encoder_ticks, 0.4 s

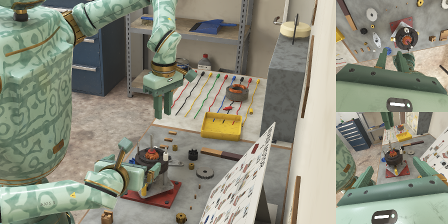R joints 63 60 -67 103 -54 62 -98, 455 -135 192, -4 95 -30, 100 4 0, 110. L joints 128 20 -115 101 141 -86 70, 459 70 235, 0 1 -100, -44 -90 0, 26. Torso joints 302. Base. Camera 818 -995 823, -27 84 -46, 95 32 2
2768,2728,1284,3220,1436,2749,927,110,3508,2276,736,3201,3649,1067,2844,26,302,0,0,2048

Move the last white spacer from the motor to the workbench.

2767,2727,1284,3219,1437,2749,927,110,3478,2136,697,3047,3677,1120,3085,26,302,0,0,2048
